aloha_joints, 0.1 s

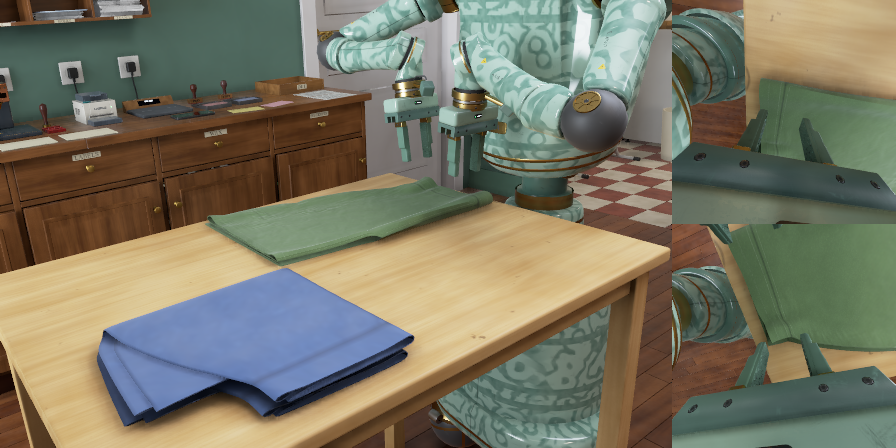R joints 65 41 -88 138 -154 102 -28, 281 -98 84, 0 17 -98, 100 3 0, 45. L joints 53 24 -79 131 99 -130 57, 271 42 82, 0 -9 -100, 100 5 0, 46. Torso joints 321. Base. Camera 1073 969 406, -45 -83 -34, -87 50 -5
[0.920, 0.413, -1.379, 2.292, 1.720, -2.270, 0.987, 0.42, 1.130, 0.713, -1.544, 2.400, -2.688, 1.780, -0.497, 0.41, 0.321, 0.000, 0.000, 0.000]

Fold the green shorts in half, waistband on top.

[0.920, 0.414, -1.379, 2.294, 1.720, -2.270, 0.988, 0.42, 1.131, 0.711, -1.545, 2.402, -2.690, 1.781, -0.495, 0.41, 0.321, 0.004, -0.007, 0.062]
